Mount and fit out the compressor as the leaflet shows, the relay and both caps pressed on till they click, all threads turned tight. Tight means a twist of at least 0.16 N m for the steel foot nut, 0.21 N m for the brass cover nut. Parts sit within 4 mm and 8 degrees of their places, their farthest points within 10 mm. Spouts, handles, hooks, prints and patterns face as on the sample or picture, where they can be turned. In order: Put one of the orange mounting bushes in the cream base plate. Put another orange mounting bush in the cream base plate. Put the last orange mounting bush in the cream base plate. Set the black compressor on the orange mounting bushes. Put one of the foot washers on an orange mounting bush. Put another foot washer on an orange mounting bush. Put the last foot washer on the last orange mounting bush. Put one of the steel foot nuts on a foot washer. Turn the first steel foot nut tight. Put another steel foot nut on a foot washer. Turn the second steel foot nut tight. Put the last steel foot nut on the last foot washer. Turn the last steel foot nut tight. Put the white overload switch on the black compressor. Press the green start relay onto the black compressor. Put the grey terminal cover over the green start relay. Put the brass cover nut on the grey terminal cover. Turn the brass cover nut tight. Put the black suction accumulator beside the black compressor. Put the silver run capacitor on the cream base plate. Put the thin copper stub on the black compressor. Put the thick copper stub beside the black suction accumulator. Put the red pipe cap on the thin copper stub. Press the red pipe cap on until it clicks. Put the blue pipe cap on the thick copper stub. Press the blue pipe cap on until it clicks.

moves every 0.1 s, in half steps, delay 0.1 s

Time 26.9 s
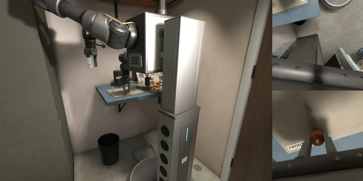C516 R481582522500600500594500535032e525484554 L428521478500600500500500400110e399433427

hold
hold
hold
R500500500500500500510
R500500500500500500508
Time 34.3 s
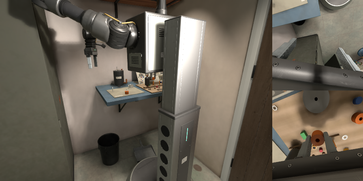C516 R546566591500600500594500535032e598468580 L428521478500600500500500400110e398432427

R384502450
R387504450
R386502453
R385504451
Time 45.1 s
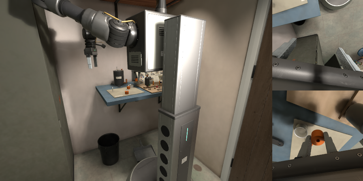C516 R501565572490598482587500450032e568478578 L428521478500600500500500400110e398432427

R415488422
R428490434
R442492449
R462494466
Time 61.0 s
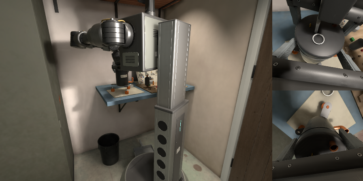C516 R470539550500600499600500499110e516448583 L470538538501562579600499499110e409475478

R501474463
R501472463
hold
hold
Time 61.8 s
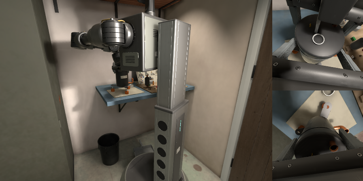C516 R470541550500600499600500499110e516449584 L470540538500562578600500500110e410477478

R499488462 L500488518
R500488464 L501488520
R500488464 L501488520
R501490463 L502490521
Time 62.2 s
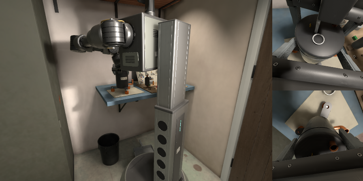C516 R470544549500600499600500500110e515452584 L470543538500562578600500500110e408482476

R501492463 L501494520
R500494464 L499496521
R500492466 L500492522
R500490466 L500490522
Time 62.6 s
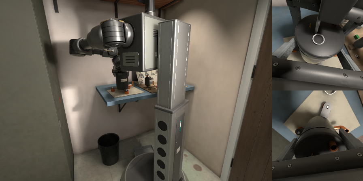C516 R470549549500600499600500500110e514455584 L470547538500562579600500500110e407488474

R501490468 L501490524e493528481
R501496468 L501498524e494528485
R500502469 L501502524e500528491
R500506469 L499506525e502526495
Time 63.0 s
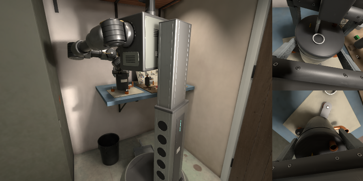C516 R470550550500600499600500500110e514456585 L470548538500559581600500500110e405493470

R500508469 L499508525503496501500e505518502
Le508510507
hold
hold
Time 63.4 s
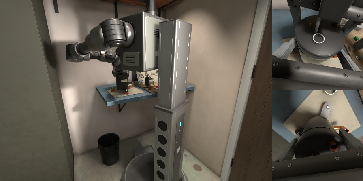C516 R470550550500600499600500500110e514456585 L470548538500557582600500500110e404496467

R499506480489498501510 L500506513500496500510
R500502491 L500504504
R500502500491498500500 L500502496
R501500506 L501500488
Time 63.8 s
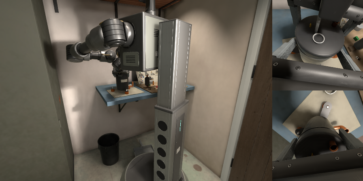C516 R470550550500600498600500500110e515456585 L470548538500557582600500500110e404496468

R502498508 L500500487
hold
hold
hold
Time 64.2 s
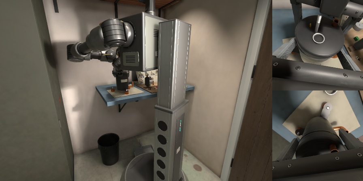C516 R470550551500600495600500501110e516457586 L470548538500557582600500501110e404496468

hold
L501500488
hold
R501498497
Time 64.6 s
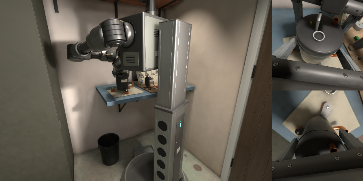C516 R470549550500600495600500501110e516457586 L470548537499557582600500501110e405495469

hold
hold
hold
R502486499 L501492488
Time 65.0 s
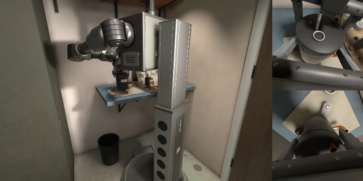C516 R470549550500600495600500501110e516456586 L470548537499557582600500501110e405495469

R502472499 L502484479
R500454500 L504474464e531414556
R502444499 L507468456e573348589
R502440499 L500466453e616306602
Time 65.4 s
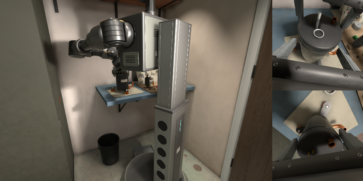C516 R470545550500600495600500501110e517453586 L471545533499557582600500501110e407487474

R502446499 L491472457496500502500e625320582
R502454499 L485480463494500501500e608362548
R500454500e513466491 L483482464494498501500e587374516
R497454499e511454487 L485484472e555390494
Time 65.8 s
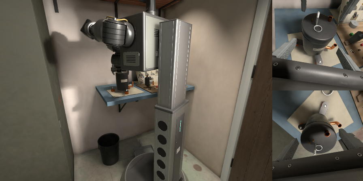C516 R471534550500600495600500501110e520446585 L470540524500558581600500500110e428455490

R497468499e508464489 L492490484e524432485
L500494496498500501500e501474488
R500498500 Le495496496
hold
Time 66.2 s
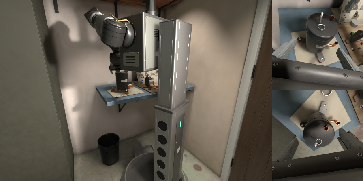C516 R470527550500600495600500501110e521439583 L468537520499559581600500502110e436439489

hold
hold
hold
R500500500
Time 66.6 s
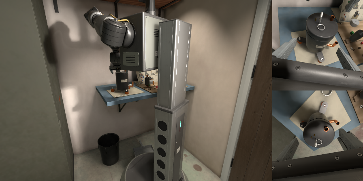C516 R470527550500600495600500501110e521439583 L468537520499560580600500501110e435439489

R499502503
hold
hold
hold
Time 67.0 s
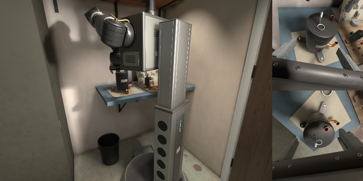C516 R470527550500600495600500501110e521439583 L468537520499560580600500501110e436439489

L491502491489500501500e467490474
L481502481475500499500e443474451
L464502460454500499500e427446420
L448500439435500500500e432426402
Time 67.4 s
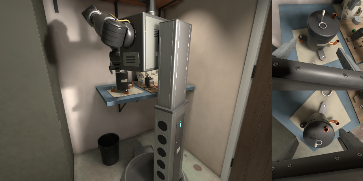C516 R470527551500600495600500501110e521439583 L467538519498563577600501501110e431437485

L430492417423500499500e437420386
L418482403420500498500e435442383
L412474399433500496500e437462386
L409470403449500497500e433488393
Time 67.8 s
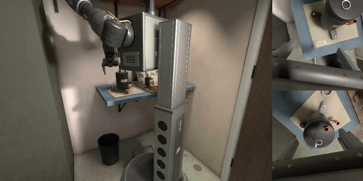C516 R470527550500600495600500501110e521439583 L454536504499593536600501501110e418423464

L406466409466500500500e432500386
L407466411479500502500e435510378
L408464413488500502500e447512370
L410462413489498501500e455516368
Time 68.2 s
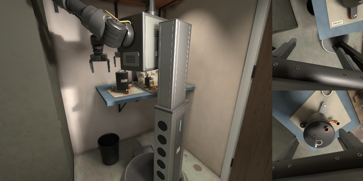C516 R470528551500600495600500501110e521439583 L436530485500599511600499501110e405422440

L415464418489498501500e466516378
L420468424489500501500e474524392
L432474438489500501500e484520416
L446478451
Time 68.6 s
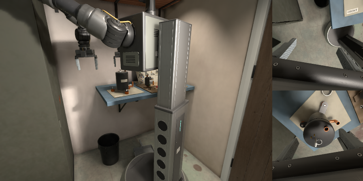C516 R470527550500600495600500501110e521439583 L419523469501600504600499501110e397426415

L462486466495500503500
L478490480496500502500
L490496489
hold
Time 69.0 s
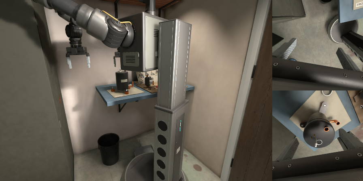C516 R470527550500600495600500501110e521439583 L411519461501600501600499501110e396428405

hold
L500500500
hold
R500494500
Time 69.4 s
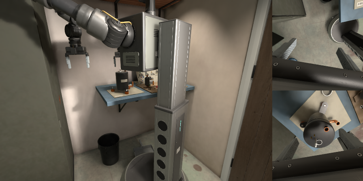C516 R470527550500600495600500501110e521439583 L410519461500600500600500501110e396428404

R500486500
R500476500
R502466499
R502464499
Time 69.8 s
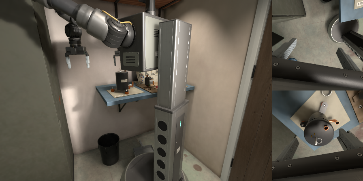C516 R470524550500600495600500501110e522438583 L410519461500600500600500501110e396427404

R500472500e508472489
R500486500e504478491
R500494500
hold
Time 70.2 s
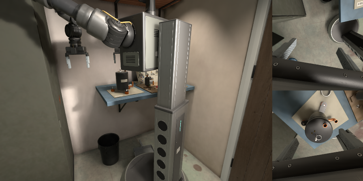C516 R470519550500600495600500501110e523433581 L410519461500600500600500501110e396427404

hold
hold
hold
R501500502
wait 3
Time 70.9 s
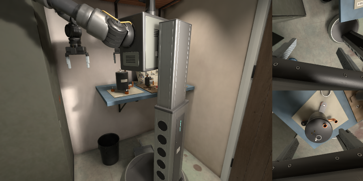C516 R470519551500600495600500501110e524433581 L410519461500600500600500501110e396427404

B497500504
B489500516
B478499533
R503496492 L504498491 B467499549
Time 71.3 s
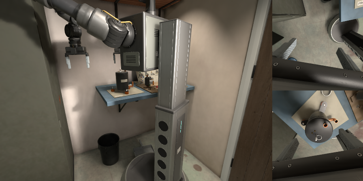C516 R470519550500600495600500502110e523433580 L411519460500600500600500502110e398427401

R503494487 L506496486 B459498560
B454497566
R504498495 B453497568
L501500502 B456498563
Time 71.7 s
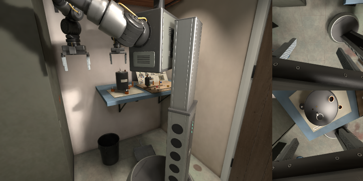C516 R466519526501600495598500520110e513433566 L424519426500600501598500520110e421427368

B462498554
L498500505 B471499542
B483500525
R496502506 L495502507
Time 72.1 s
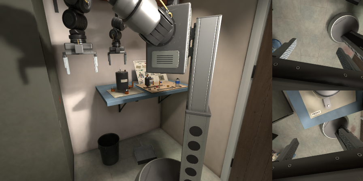C516 R468519503501600495594500535110e507433550 L443519398500600501594500535110e448428341

L492502511
hold
hold
hold
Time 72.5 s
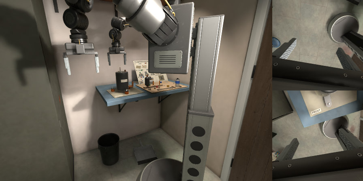C516 R467520503502600495593500536110e507433549 L443519397500600500593500536110e450427339

hold
hold
hold
hold
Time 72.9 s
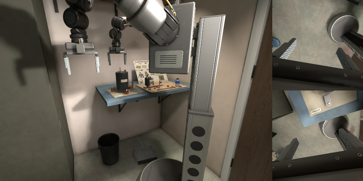C516 R468519502502600495593500537110e507433549 L444519396500600501593500537110e451427339

hold
hold
R502496499
R496488502499502503500
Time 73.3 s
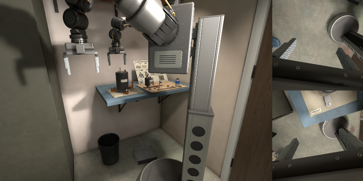C516 R468519502502600495593500537110e507433549 L444519397500600500593500537110e451427339

R490478507499504507500
R477468516499508516500
R460462527500514527500
R437454544500524543500
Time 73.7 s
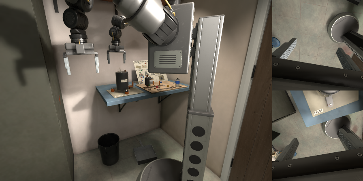C516 R465515503496600495594505534110e509431551 L443519397500600500593500537110e451427339

R419444562498530557500
R410432582496534567500e567500560
R410422596497538573500
R419408609496540576500
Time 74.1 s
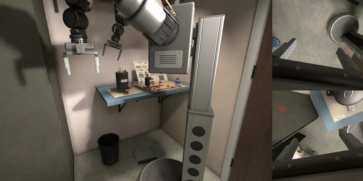C516 R453506513466594497592534519110e519430560 L444519396500600501593500537110e451427339

R431394614497540578500
R449382623497540578500e576524555
R465372628497540578500e576526551
R486362635496540576500e580534551
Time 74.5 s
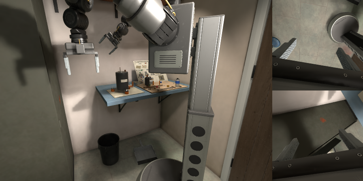C516 R436484538421560513559580493110e533434572 L444519397500600500593500537110e451427339

R508358638496540576500e579544549
R530356642497540578500e585550546
R549362639496540576500e585556542
R568376632487538574500e585564537
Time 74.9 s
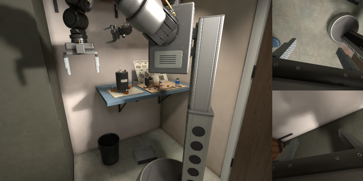C516 R436456565408514536507598481110e550441582 L444519397500600501593500537110e451427339

R580394621477532573500e575564531
R585422609463524573500e568558523
R584446598449514571500
R578472586436502571500
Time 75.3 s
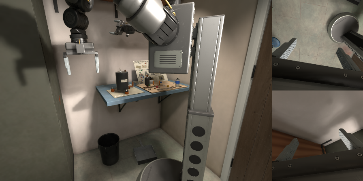C516 R451434590421478558454584470110e565453588 L444519397500600500593500537110e451427339

R572486575430492574500
R569496568428488575500
R567498564428486578500
R563498557430486579500e542518499
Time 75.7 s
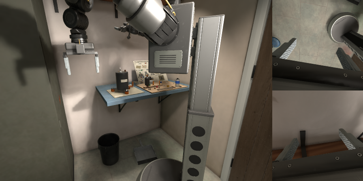C516 R466431606433471569426529440110e576462590 L444519397500600500593500537110e451427339

R557500549431484580500
R549498538432480582500
R538502530434478581500
R524502521437476582500
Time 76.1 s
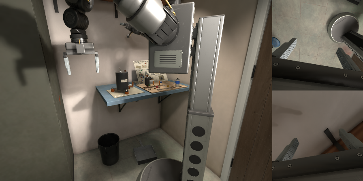C516 R478431617441472575438457435110e584466590 L444519397500600500593500537110e451427339

R514500513438474584500
R507500505436470585500
R503500501440472580500
R502500499458480558500
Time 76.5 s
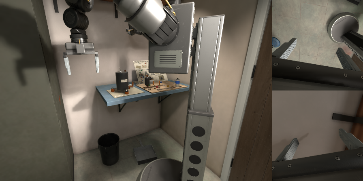C516 R481431620443472577482412455110e586469590 L444519397500600500593500537110e451427339

R499498498475488535500
R499498498486492521500e495514503
R496500497489492517500e487530505
R499502498488494515500e485544501
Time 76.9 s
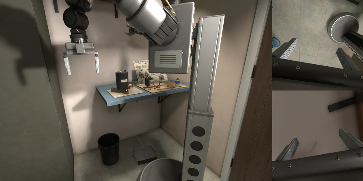C516 R481431620443472577522404482110e585470590 L444519397500600500593500537110e451427339

R500500500488494515500e478546500
R503498501489494517500e478552500
R503498501487494518500
R503498501487494518500
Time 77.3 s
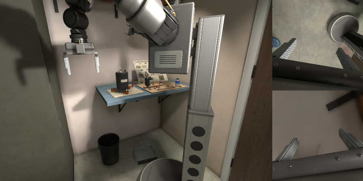C516 R481431620443473577533406492110e582480590 L444519397500600500593500537110e451428339

R500496500486494521500
R499496498477490534500
R502498499466484547500
R501500502460480557500
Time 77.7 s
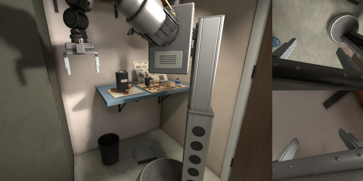C516 R481431620443472577549413505110e575490590 L444519397500600500593500537110e451428339

R502498504450476569500
R503496501444474579500e314614405
R502500499438472586500e290588376
R504494498437472587500e295538365
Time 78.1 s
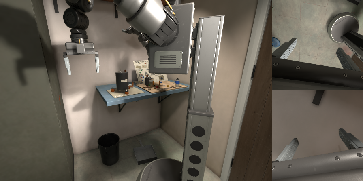C516 R481431620442473577577450540110e545517577 L444519397500600500593500537110e451427339

R504492498438472586500e298488352
R506492499438470588500e308442342
R504494500438470588500e330400340
R504496500437472587500e357362349
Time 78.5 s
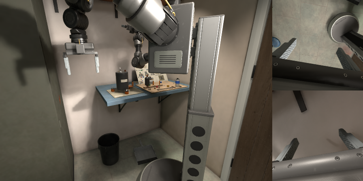C516 R481431620443473577574522563110e504517547 L444519397500600500593500537110e451427339

R510502506438478581500e396346372
R519514515437484575500e432344402
R536538531437498562500e465362441
R549564542434508547500e489378479
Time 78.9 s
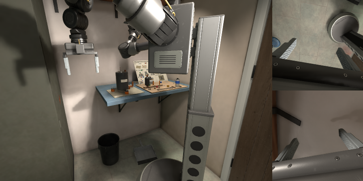C516 R483433621444475579534580549110e482488520 L443519396500600500593500537110e451427339

R566598549431520531500e503390510
R583632552423530517500e515400537
R595658536416536507500
R600670516411538503500e528426555
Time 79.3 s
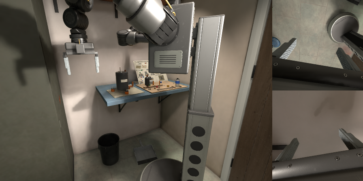C516 R495452631458503591513599503110e481467520 L444519397500600500593500537110e451427339

R603670490411538503500e531430552
R602662466413538502500e537420546
R598652441412538500500e541412540
R589638420412538500500e548412541
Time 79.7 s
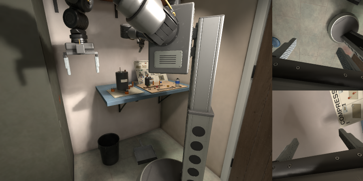C516 R513482631478550584506587450110e487453530 L444519397500600500593500537110e451427339

R580618402412540500500e552426543
R572598391415540501500e556434548
R557570396426534500500e552448545
R544548410436528499500e552452541
